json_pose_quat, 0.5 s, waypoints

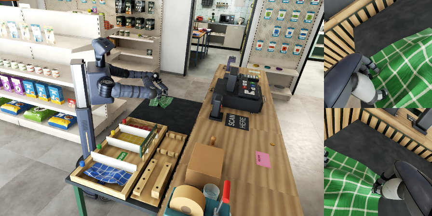R 545 74 68, 13 13 -98, 78 -63 2, 0, tips 15 42 126, 17 55 127, 7 45 63, -10 43 56, -22 42 51. L 635 206 16, -9 -16 -98, -81 59 -2, 27, tips 15 -18 124, 15 -76 126, 7 -43 74, -10 -40 66, -21 -39 60. Base. Camera 16 -1577 929, 28 83 -49, 95 -30 5
{"right": {"position": [0.545, 0.074, 0.068], "rotation": [0.032, -0.897, -0.432, -0.089], "gripper": 0.000, "thumb": [0.015, 0.042, 0.126], "index": [0.017, 0.055, 0.127], "middle": [0.007, 0.045, 0.063], "ring": [-0.010, 0.043, 0.056], "little": [-0.022, 0.042, 0.051]}, "left": {"position": [0.635, 0.206, 0.016], "rotation": [0.078, 0.449, -0.889, 0.050], "gripper": 0.027, "thumb": [0.015, -0.018, 0.124], "index": [0.015, -0.076, 0.126], "middle": [0.007, -0.043, 0.074], "ring": [-0.010, -0.040, 0.066], "little": [-0.021, -0.039, 0.060]}, "base": [0.000, 0.000, 0.000]}

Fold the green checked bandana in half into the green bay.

{"right": {"position": [0.544, 0.075, 0.068], "thumb": [0.017, 0.069, 0.115], "index": [0.021, 0.027, 0.114], "middle": [0.007, 0.044, 0.063], "little": [-0.021, 0.041, 0.051]}, "left": {"position": [0.634, 0.206, 0.014], "rotation": [0.077, 0.453, -0.887, 0.050], "little": [-0.021, -0.040, 0.059]}}
